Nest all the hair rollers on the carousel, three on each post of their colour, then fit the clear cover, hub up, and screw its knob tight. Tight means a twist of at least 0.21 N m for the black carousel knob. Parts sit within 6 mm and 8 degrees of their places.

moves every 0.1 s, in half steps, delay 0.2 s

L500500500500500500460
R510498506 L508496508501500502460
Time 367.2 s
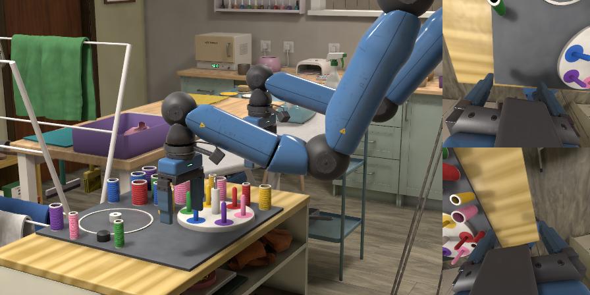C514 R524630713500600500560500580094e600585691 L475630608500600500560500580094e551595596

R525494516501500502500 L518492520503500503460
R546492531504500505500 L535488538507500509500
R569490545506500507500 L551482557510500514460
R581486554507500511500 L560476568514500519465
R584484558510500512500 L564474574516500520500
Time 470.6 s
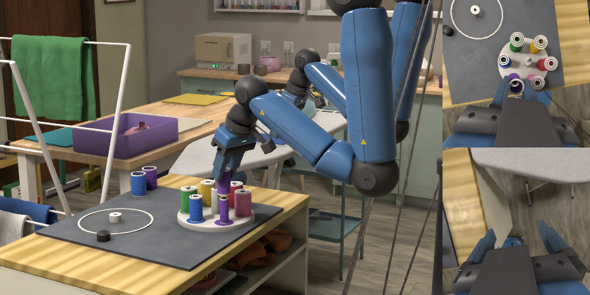C514 R543620758471594518551500586094e609602695 L498619644473591532577500564031e574601586

L500510500
hold
hold
L500540500
L500578500
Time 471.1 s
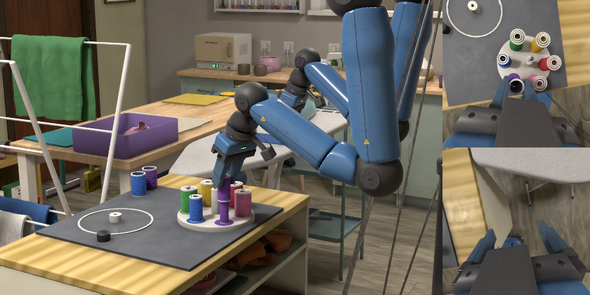C514 R543620758471594518551500586094e609602695 L498623644473591532577500564031e576601585

L502568498
L502538498502502500510
L500518500
hold
hold
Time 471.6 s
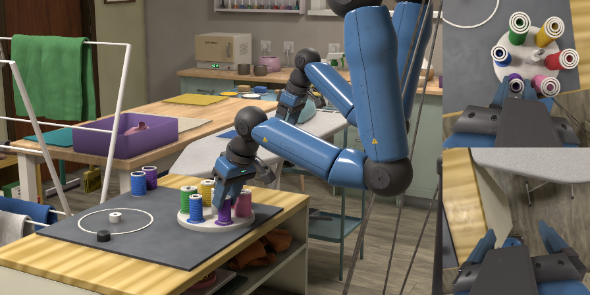C514 R543619758470594518551500586094e609602695 L498636644474591533577499564031e580600583

hold
hold
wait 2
L500482500
L498462502
L491442509
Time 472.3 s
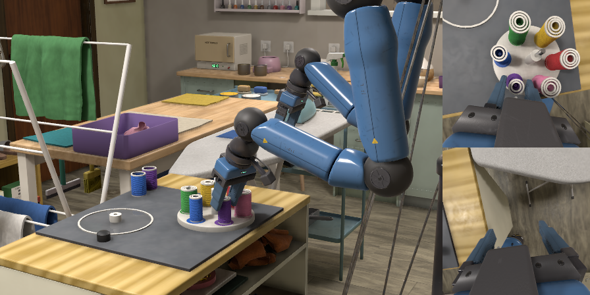C514 R543620758470594518551500586094e609602695 L498636644474591533577499564041e580600583

L481432521498504500509
L462444544498508500500
L445464563498512498500
L439480573498514498500
L435490575498514498500
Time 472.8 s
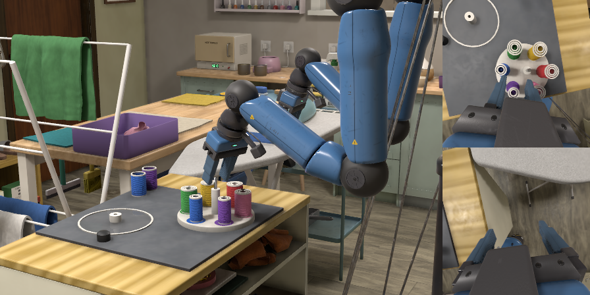C514 R543619757470594518551500586094e609602695 L492621651474591533580500560046e569602589

L435494575498514498500
L437496575498516498500
L437498575498516498500
L435498575498514500500
L435500577498514500500
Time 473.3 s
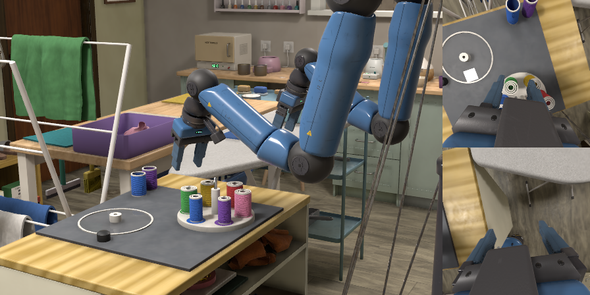C514 R543620758471594518551500586094e609602695 L474619672482592534588500548050e545600607

L435502575498514500500
L435502575498514500500
L437506575498514500500
L437512573498514500500
L438520571498514498500
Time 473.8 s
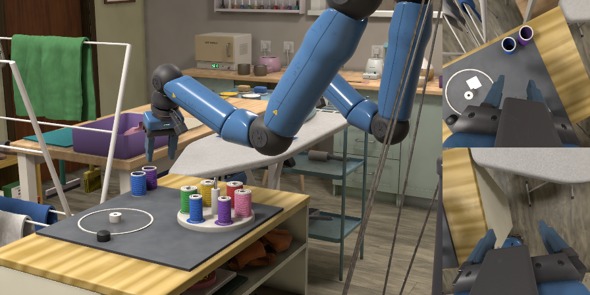C514 R543620758471594518551500586094e609602695 L456620693487593534593500535050e525589624

L449534561500512500500
L461546547500508500500
L476544526
L488532512
L496518503500500502500
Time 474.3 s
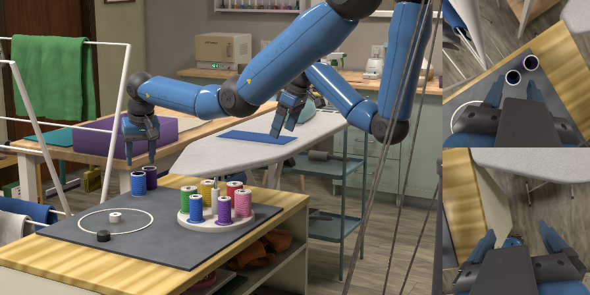C514 R543620758471594518551500586094e609602695 L442628710492594533597499525050e509570638

hold
L500502498
hold
hold
L500518500
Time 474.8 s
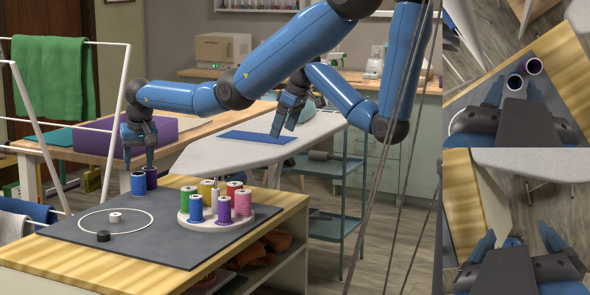C514 R543620758470594518551500586094e609602695 L441631711491594533597500525050e507566640

L500534500
L500536500
L500530500500500500488
L500520498
L500508500
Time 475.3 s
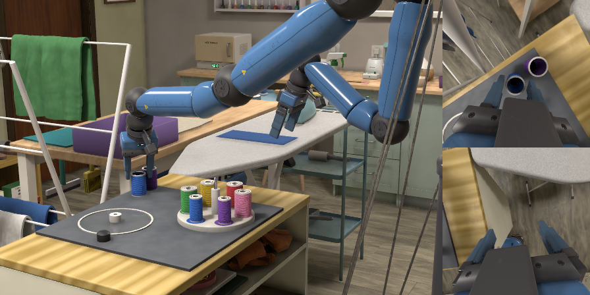C514 R543620758471594518551500586094e609602695 L441638711492594533597500525050e506564641

hold
hold
hold
L500498500
L500482500
L501462496
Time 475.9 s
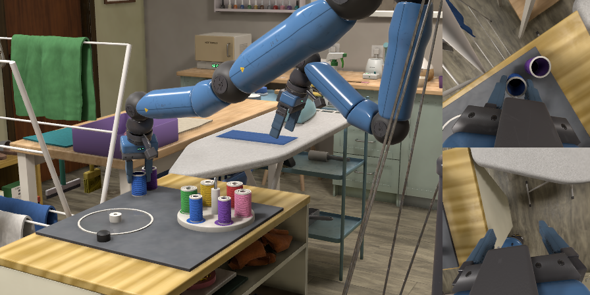C514 R543620758471594518551500586094e609602695 L441640711492594533597500525040e505562642

L511452482500498500500
L521448468500496500500
L529448455500492500500
L539450439500486500500
L549454425500482500500
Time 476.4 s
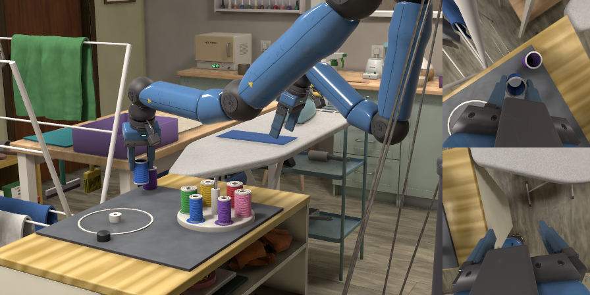C514 R543620758471594518551500586094e609602695 L444629706490594533596500527040e510572637

L552460419500482500500
L554470417500482498500
L555478414500480498500
L557486412500480498500
L557494412500482500500
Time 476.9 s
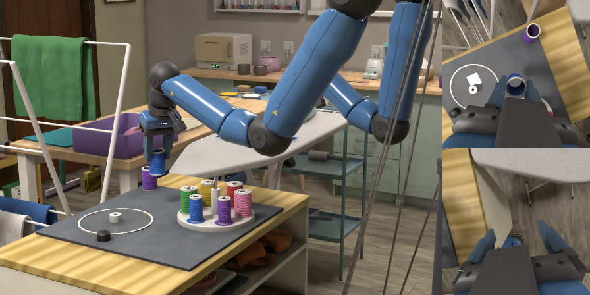C514 R543620758470594518551500586094e609602695 L457618685485594531590500543040e524589623

L557498412500482500500
L559500412500480498500
L557502414500482498500
L552502419498486498500
L540504435498490500500
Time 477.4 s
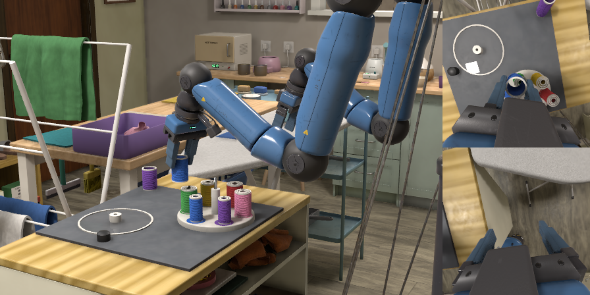C514 R543620758470594518551500586094e609602695 L473616661480594528581500559040e542599607

L528510457500494500500
L516510475
hold
hold
hold
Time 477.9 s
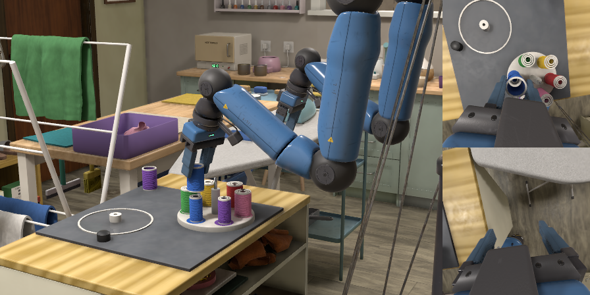C514 R543619758470594518551500586094e609602695 L482618648478594527577500564040e555602598

L500500500
L500504500
L500514500
L500520500
L500522500
